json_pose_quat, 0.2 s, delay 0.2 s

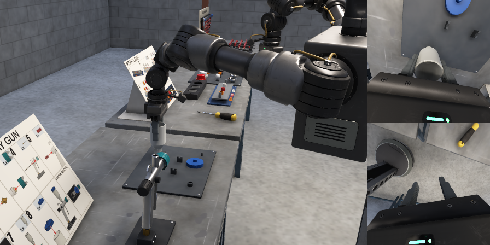R 379 -391 246, 0 0 -100, 73 -68 0, 52. L 631 27 87, 0 0 -100, -32 95 0, 53. Base. Camera -68 1100 624, 45 -82 -36, -87 -49 2
{"right": {"position": [0.379, -0.391, 0.246], "rotation": [0.001, -0.917, -0.398, 0.000], "gripper": 0.052}, "left": {"position": [0.631, 0.027, 0.087], "rotation": [0.002, 0.164, -0.986, 0.000], "gripper": 0.053}, "base": [0.000, 0.000, 0.000]}

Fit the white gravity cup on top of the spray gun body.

{"left": {"position": [0.631, 0.028, 0.132], "rotation": [0.002, 0.166, -0.986, -0.001], "gripper": 0.046}}
